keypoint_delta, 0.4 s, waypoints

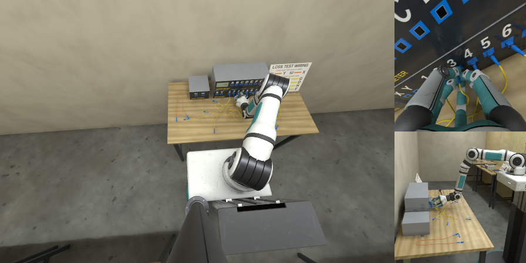R 357 896 752, -6 32 95, 10 95 -31, 15, tips 0 -10 147, 3 5 142, 8 15 151, -8 17 151, -5 6 144. Base. Camera 950, 0 91 42, 100 0 0

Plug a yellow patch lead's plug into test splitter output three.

R500503509500515496496488505t500520487i496494499m496491497r504490496l507494498 B500500500
